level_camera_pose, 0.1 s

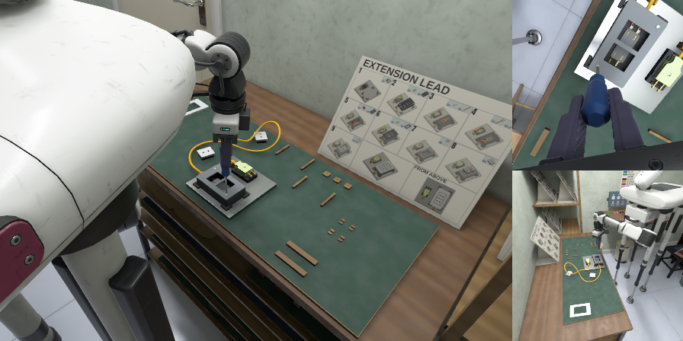R -53 461 586, -4 100 1, 1 -1 100, 22. Base. Camera 636, 2 65 76, 100 -2 0
R487615397496600501501499600022 B500500500

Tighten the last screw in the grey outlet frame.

R487615397496600499450499587013
